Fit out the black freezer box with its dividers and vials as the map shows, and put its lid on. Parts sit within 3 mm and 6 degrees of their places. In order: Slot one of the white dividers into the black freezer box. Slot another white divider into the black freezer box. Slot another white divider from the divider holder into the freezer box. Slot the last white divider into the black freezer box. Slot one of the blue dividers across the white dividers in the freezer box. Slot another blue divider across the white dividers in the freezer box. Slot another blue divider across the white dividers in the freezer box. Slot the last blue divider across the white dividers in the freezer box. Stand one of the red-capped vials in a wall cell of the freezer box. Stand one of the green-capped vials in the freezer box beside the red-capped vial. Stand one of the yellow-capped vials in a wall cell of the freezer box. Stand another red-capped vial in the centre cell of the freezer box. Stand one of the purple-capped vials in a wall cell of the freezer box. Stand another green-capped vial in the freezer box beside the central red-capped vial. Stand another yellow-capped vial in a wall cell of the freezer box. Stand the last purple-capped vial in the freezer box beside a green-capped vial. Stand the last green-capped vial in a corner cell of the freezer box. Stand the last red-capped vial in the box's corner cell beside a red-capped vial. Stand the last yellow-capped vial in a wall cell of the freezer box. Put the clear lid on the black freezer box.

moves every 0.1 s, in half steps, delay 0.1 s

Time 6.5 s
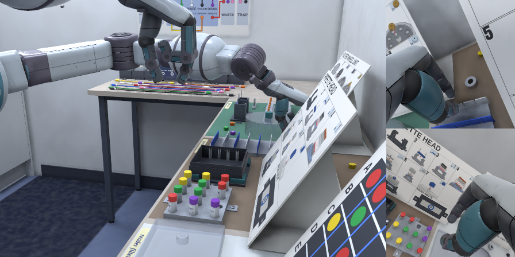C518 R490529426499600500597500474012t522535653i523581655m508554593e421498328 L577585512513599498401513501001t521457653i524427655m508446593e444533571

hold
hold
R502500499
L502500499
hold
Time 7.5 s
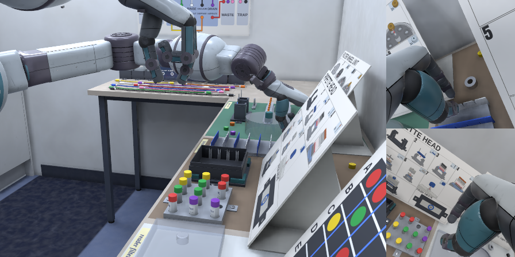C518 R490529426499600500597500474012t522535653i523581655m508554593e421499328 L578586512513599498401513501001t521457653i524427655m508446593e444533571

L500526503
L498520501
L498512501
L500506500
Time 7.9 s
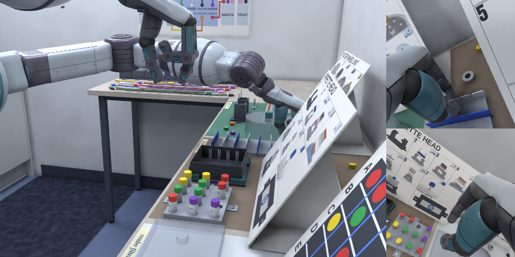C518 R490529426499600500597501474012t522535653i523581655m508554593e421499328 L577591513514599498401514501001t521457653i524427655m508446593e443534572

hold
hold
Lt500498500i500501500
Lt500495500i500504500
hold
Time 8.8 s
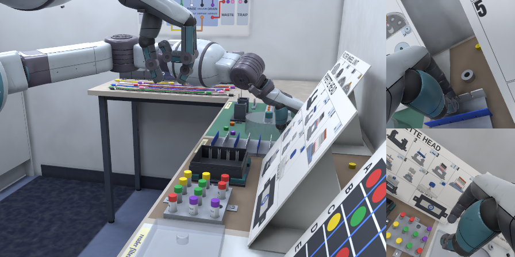C518 R490529426499600500597500474012t522535653i523581655m508554593e421499328 L577591513514599498401514501000t521452654i525432655m508446593e443534571

Lt501492497i501507497m500501496
L500498500t501490496i501509496
L500482500t501491497m500500496
L500462500m500500496
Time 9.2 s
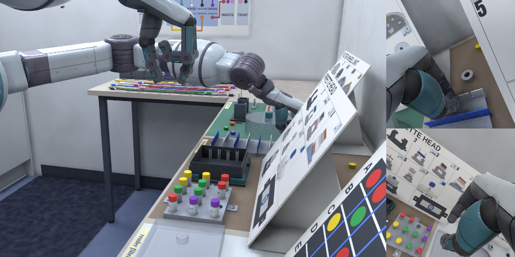C518 R490529426499600500597501474012t522535653i523581655m508554593e421499328 L577591513514599498401514501000t522450652i525434654m508447589e443534571

L496440501m500500496
L488426502503500500500m500500496e492480506
L467416507e480482520
L442418512503500500500m500500496
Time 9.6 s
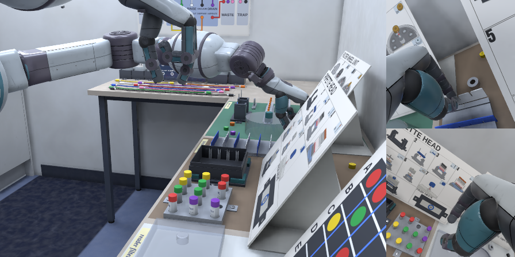C518 R490529426499600500597501474012t522535653i523581655m508554593e421499328 L576579513514599499401514502000t522450652i525434654m508446584e441530573

L418428515503500500500
L403446504503500500500m500499497
L398466479503500500500
L402484453503500500500m500499498
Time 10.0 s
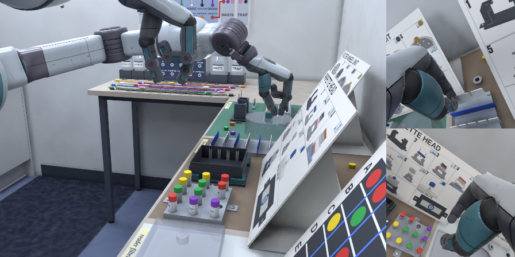C518 R490529426499600500597501474012t522535653i523581655m508554593e421498328 L562567515515599501401515502000t522450652i525434654m508446581e433528581

L413504429504500502500e486506512
L426520416504500502500
L436532407504500502500
L441532403
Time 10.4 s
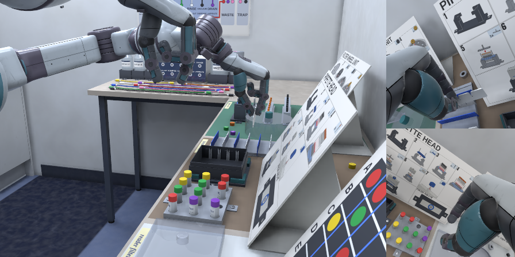C518 R490529426499600500597501474012t522535653i523581655m508554593e421499328 L544566503516599503401515502000t522450652i525434654m508445579e428529584

L444534403503500500500e530492474
L446534406503500500500e535496470
L456532424504502502500e532500473
L468532444
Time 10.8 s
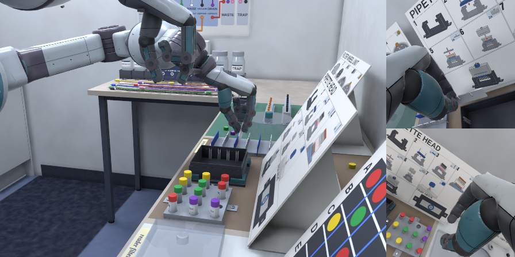C518 R490529426499600500597501474012t522535653i523581655m508554593e421498328 L533572484516599505401516502000t522450652i525434654m508445579e434527580

R500502500 L482526470501500502500
L492520488
hold
hold
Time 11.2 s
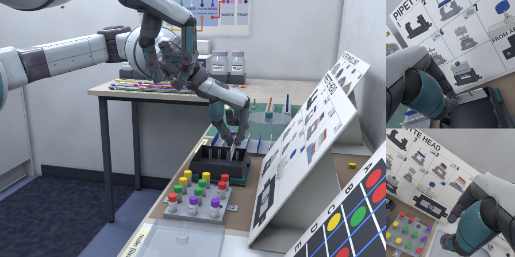C518 R490529426499600500597501474012t522535653i523581655m508554593e421498328 L528578476515599507401515503000t522450652i525434654m508445579e438528576

L500500500
hold
hold
L503504500
L504508499500502500500
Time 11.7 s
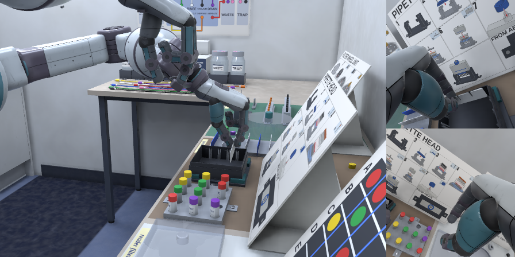C518 R490529426499600500597500474012t522535653i523581655m508554593e421498328 L528578476515599507401515503000t522450652i525434654m508445579e438528576

L503512497
L503512497
L500510497
L499508498498500501500
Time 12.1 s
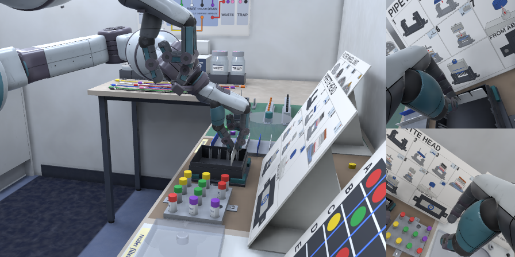C518 R490529426499600500597500474012t522535653i523581655m508554593e421498328 L529581476515599507401515504000t522450652i525434654m508445579e438528576

L500508500494500502500
L501510504491500502500
L501514504491500502500
L501518504491500502500
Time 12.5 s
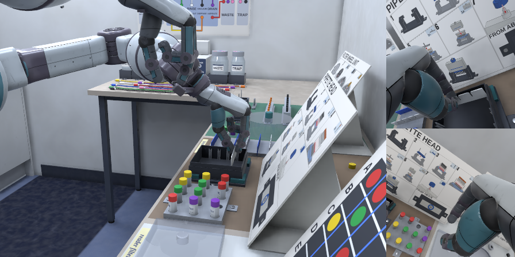C518 R490529426499600500597500474012t522535653i523581655m508554593e421498328 L529582476514599503401514503000t522450652i525434654m508445579e438529577

L500520503
L501520502496500501500
L500518500
L501518502
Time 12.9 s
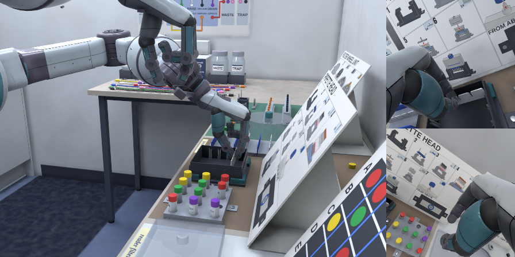C518 R490529426499600500597500474012t522535653i523581655m508554593e421498328 L529587476513599499401513502000t522450652i525434654m508445579e436531578

L500514500
L500508500t501493498i501506498
Lt500498499i500502499
Lt500501500i500499500
